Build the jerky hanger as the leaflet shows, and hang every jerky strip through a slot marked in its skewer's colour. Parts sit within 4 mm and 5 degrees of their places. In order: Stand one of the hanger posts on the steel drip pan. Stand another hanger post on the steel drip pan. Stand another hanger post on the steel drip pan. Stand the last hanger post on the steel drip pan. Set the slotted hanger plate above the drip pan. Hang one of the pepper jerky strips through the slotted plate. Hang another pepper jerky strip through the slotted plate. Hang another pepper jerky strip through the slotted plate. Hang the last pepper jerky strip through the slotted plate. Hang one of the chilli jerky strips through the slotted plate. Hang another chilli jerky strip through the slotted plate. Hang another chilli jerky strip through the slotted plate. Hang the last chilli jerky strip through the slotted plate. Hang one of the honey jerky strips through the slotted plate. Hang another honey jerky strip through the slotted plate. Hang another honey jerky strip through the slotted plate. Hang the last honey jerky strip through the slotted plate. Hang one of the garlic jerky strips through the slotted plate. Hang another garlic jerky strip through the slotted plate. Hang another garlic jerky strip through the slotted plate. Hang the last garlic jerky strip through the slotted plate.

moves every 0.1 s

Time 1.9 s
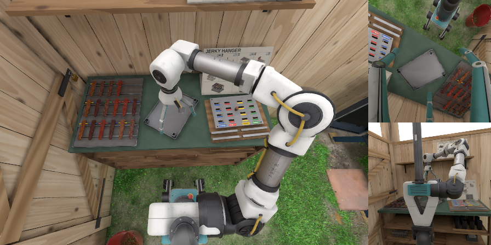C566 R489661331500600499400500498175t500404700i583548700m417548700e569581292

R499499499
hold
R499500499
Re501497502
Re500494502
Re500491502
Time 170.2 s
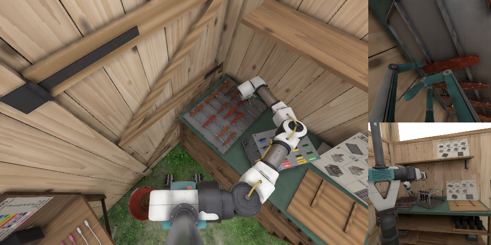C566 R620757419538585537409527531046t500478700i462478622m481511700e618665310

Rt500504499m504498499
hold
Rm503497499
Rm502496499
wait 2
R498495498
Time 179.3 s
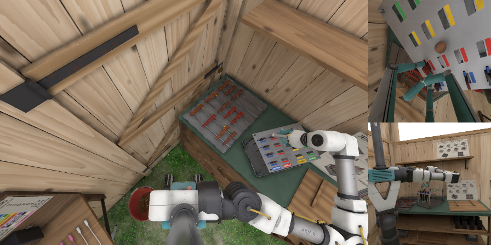C566 R629713322491593536430519432047t500478699i462478622m479512700e638668210

Rt500497501
Rt500497501
Rt500497500
Rm499501500
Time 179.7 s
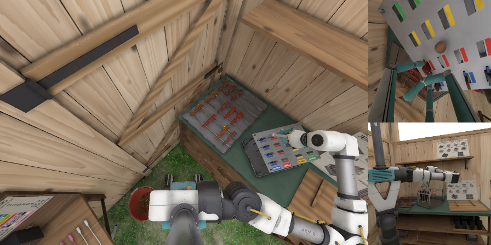C566 R629713322491593536430519432050t500475700i462478622m478513700e639668210

Rt500498500
hold
Rm499500499
hold
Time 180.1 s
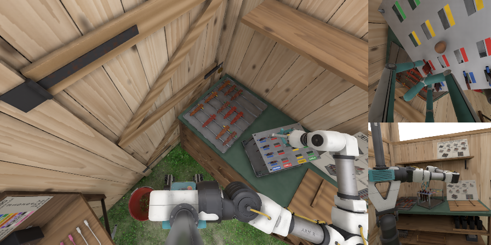C566 R629713322491593536430519432052t500473700i462478622m477513700e639668210

hold
hold
hold
hold
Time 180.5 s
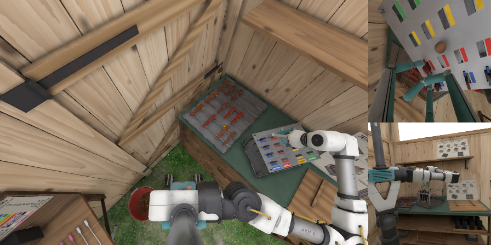C566 R629713322491593536430519432052t500473700i462478622m477513699e639668210

hold
hold
R499496500
R499492500500501500500
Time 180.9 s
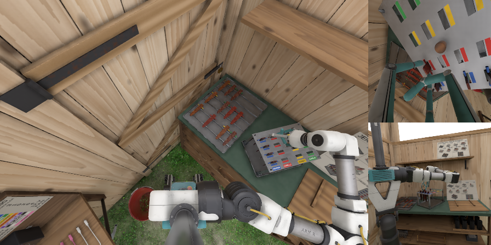C566 R629712322491593536430519432052t500473700i462478622m477513699e639668210

R497485503500503500500e502502505
R494478507500506500500
R488474515500510500500
R482474525500514500500
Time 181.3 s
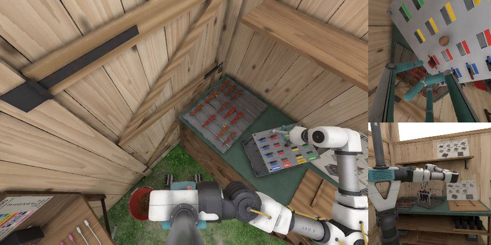C566 R627706325493593537424519437052t500473700i462478622m477513699e640668214

R476480536500517500500
R471488544501520500500
R468499550501522500500
R465509553501523500500
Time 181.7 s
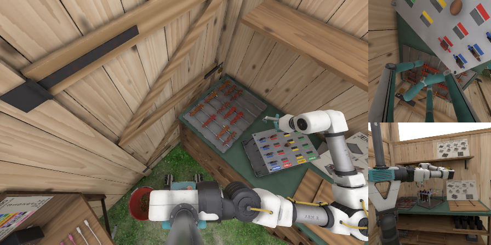C566 R619703340502593538412520457052t500473700i462478622m477513699e644661229

R465518553501522500500
R465524553501522500500
R466529551502521500500
R466532549502521500500
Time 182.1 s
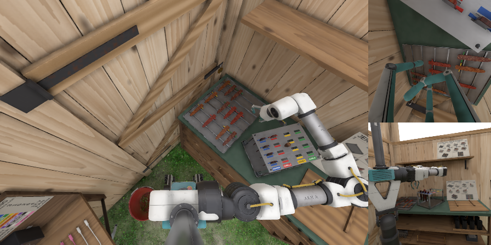C566 R608712358512592536404520480052t500473700i462478622m477513699e645653253

R466534548502520500500e487489567
R466535547501519500500e482490569
R467536547501519500500e477493569
R469537546501519500500e473496567
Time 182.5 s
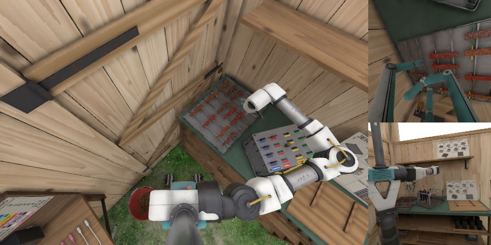C566 R598724374520592533402520502052t500473700i462478622m477513699e640650277

R472539543501518500500
R476540540502517500500
R482542534502515500500
R488541527502513500500
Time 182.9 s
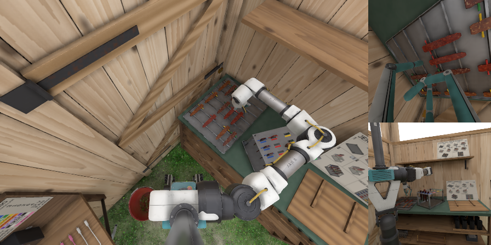C566 R592738386526592529405520522052t500473700i462478622m477513699e630651297

R494537519501510500500
R498530513501507500500
R500521507
R500512503501502500500
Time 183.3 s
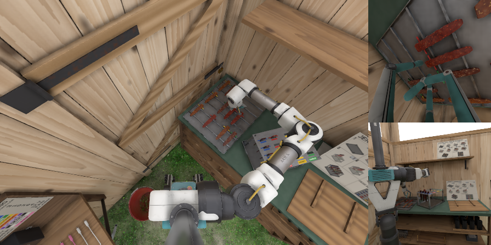C566 R591748391529592527407520530052t500473700i462478622m477513699e624655304

R500505501
hold
R499500499
hold
hold
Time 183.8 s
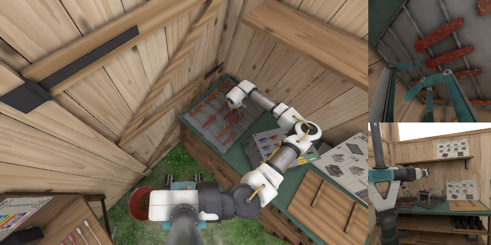C566 R591750391529592528407520530052t500473700i462478622m477513699e624656305

hold
hold
hold
R499498498
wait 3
R499505499
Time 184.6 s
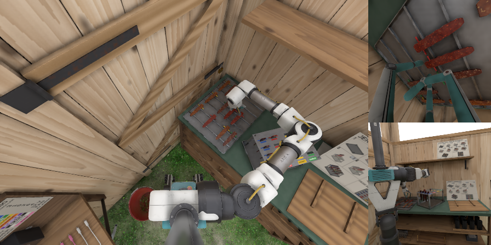C566 R591749391529592528407520530052t500473700i462478622m477513699e624656304

R499512499500499501500
R499516499
R499515499
R499510499500500500500
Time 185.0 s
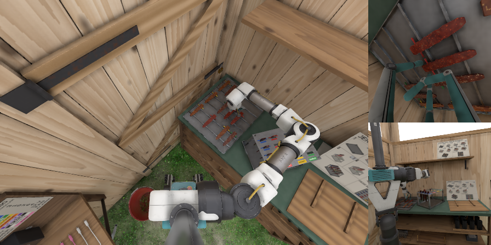C566 R591755391528592528406519529052t500473700i462478622m477513699e624658305

R498505499
R498501499
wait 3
Rt500502500m501499500
hold
hold
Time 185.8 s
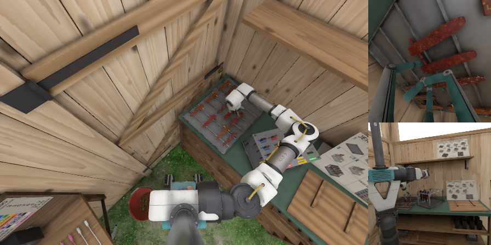C566 R591756391528592528406519530050t500476700i462478622m478512699e624659305

Rt500502500m501500500
hold
Rt500502500m501500500
Rt500502500
Rt500502500m501499500
Rt500502500
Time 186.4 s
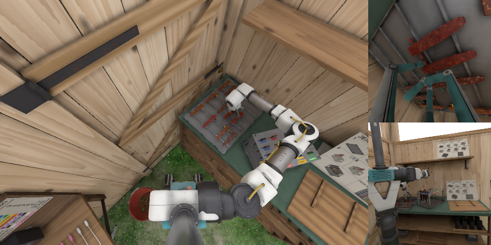C566 R591756391528592528406519530047t500478700i462478622m479512699e624659305

Rt500502500m501499501
Rt500502500
Rt500503500
Rm502499500
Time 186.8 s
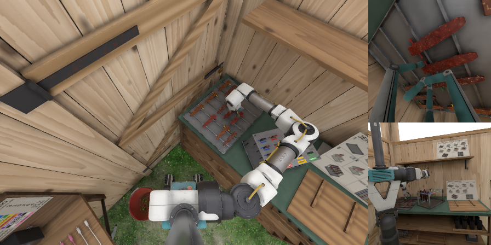C566 R591756391528592528406519530046t500480700i462478622m479512700e624659305

Rt500504499
R499497499m503498499
R498494498m503497499
R497487497e501493499
